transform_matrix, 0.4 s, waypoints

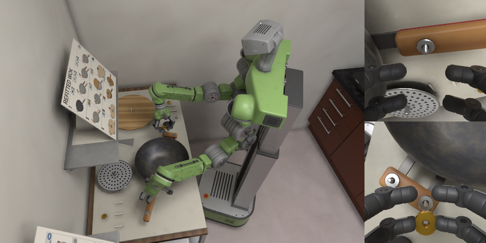R 465 104 119, -26 30 -92, 76 65 0, 13, tips 18 -15 130, 18 14 130, -18 17 131, -18 -17 131. L 422 488 120, 39 -3 -92, 7 100 0, 37, tips 18 27 130, 18 -26 131, -18 -27 131, -18 27 131. Base. Camera 133 952 1327, 16 -61 -78, -96 -29 2
right matrix: -0.602 0.756 -0.257 0.465 0.695 0.655 0.298 0.104 0.393 0.001 -0.919 0.119; gripper: 0.013; thumb: 0.018 -0.015 0.130; index: 0.018 0.014 0.130; middle: -0.018 0.017 0.131; ring: -0.018 -0.017 0.131
left matrix: -0.918 0.065 0.390 0.422 0.060 0.998 -0.026 0.488 -0.391 0.000 -0.920 0.120; gripper: 0.037; thumb: 0.018 0.027 0.130; index: 0.018 -0.026 0.131; middle: -0.018 -0.027 0.131; ring: -0.018 0.027 0.131
base: 0.000 0.000 0.000

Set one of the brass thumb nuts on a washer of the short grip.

right matrix: -0.602 0.756 -0.256 0.463 0.695 0.654 0.298 0.106 0.393 0.001 -0.920 0.118; gripper: 0.012; thumb: 0.018 -0.014 0.130; index: 0.018 0.014 0.131; middle: -0.018 0.002 0.123; ring: -0.018 -0.002 0.123
left matrix: -0.919 0.065 0.390 0.423 0.060 0.998 -0.026 0.488 -0.391 0.000 -0.920 0.120; middle: -0.018 -0.026 0.131; ring: -0.018 0.026 0.131
